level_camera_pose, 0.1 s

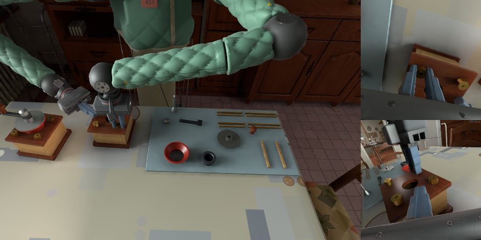R -306 605 553, 82 18 -53, -54 -1 -84, 0. L -203 602 502, 0 100 0, -100 0 -3, 17. Base. Camera 716, 2 75 66, 100 -3 0
R424651388582518447446499416000 L449651375500600500400500497017 B500500500

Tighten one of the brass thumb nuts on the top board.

R423654388582522447446500416000 L449651375500600500400500498030
